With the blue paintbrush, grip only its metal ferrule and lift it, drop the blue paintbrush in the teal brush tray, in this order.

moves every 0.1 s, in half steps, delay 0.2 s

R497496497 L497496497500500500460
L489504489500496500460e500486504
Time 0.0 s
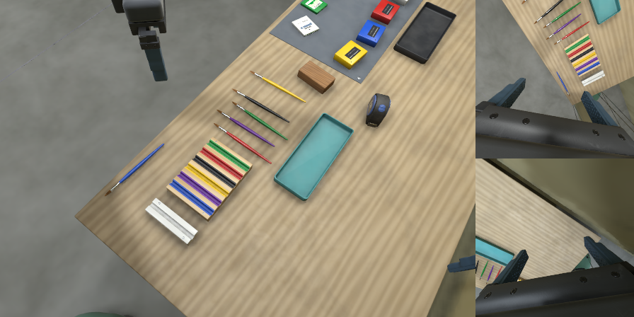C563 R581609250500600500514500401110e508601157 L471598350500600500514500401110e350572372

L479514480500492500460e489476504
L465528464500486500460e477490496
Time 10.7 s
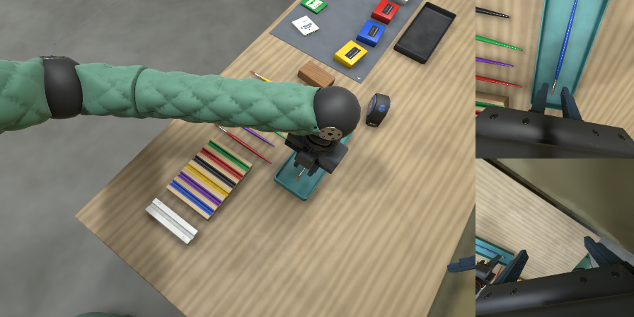C563 R581609250500600500514500401110e508601157 L543659326500600500580500440025e418616344

L499424498500500500540e526474511
L499438496500500500540e524466519
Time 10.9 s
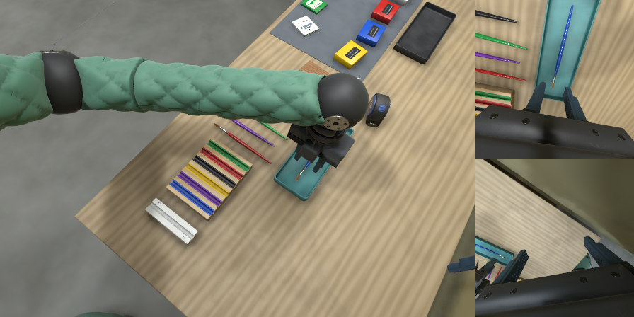C563 R581609250500600500514500401110e508601157 L543650325501600500580500439047e419614346

L497456499501500502540e521464520
L497466499500498500519e518472514
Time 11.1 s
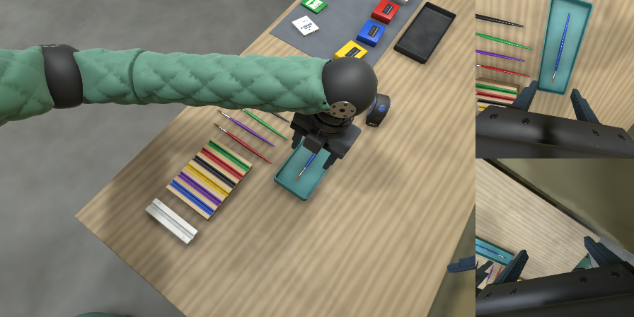C563 R581609250500600500514500401110e508601157 L543642325501600500580499440069e420611348

L499484496
L499492498500500500500
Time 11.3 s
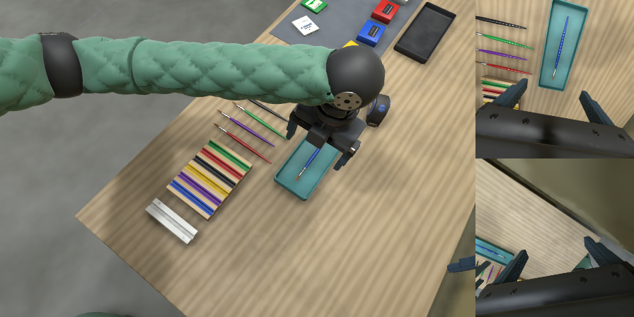C563 R581609250500600500514500401110e508601157 L543638326500600500580500440109e421607350

hold
hold
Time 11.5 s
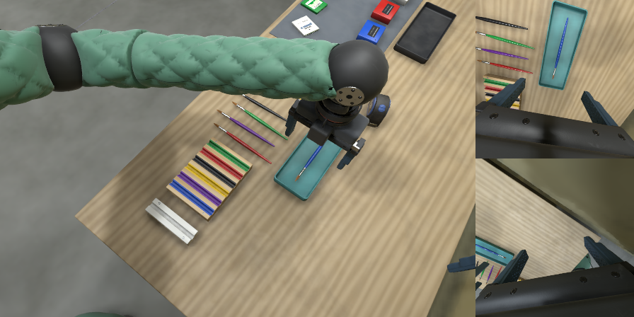C563 R581609250500600500514500401110e508601157 L543636325501600500580500440110e421605352

hold
hold
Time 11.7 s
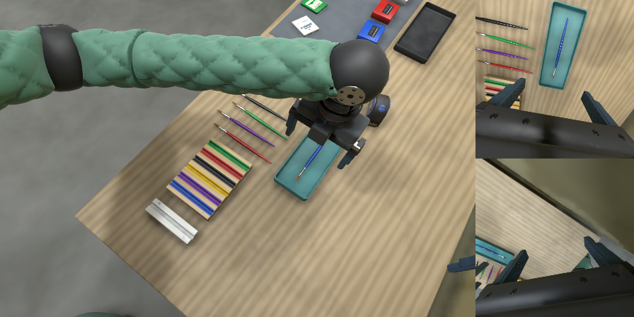C563 R581609250500600500514500401110e508601157 L543636326500600500580500440110e422605352

hold
hold
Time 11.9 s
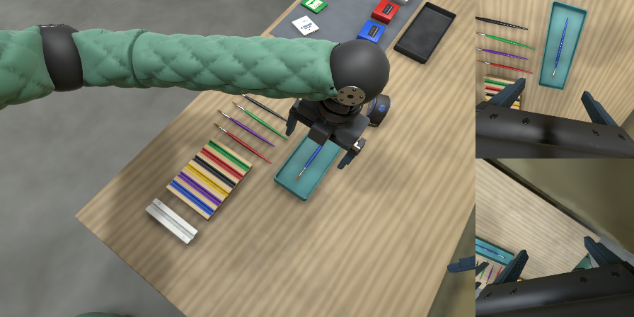C563 R581609250500600500514500401110e508601157 L543636325500600500580500440110e421605352

hold
hold
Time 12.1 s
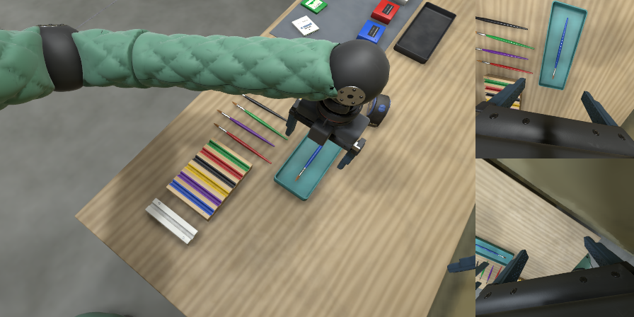C563 R581609250500600500514500401110e508601157 L543636326500600500580500440110e421605352

hold
hold
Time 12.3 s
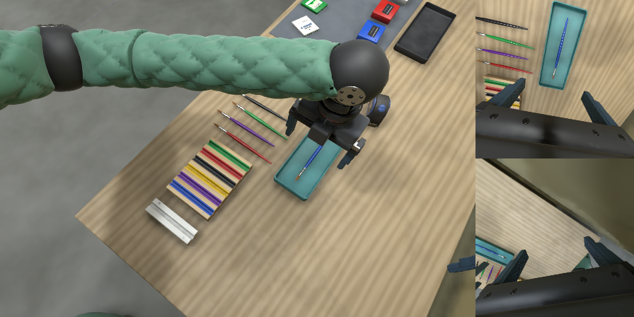C563 R581609250500600500514500401110e508601157 L543636326500600500580500440110e421605352

done
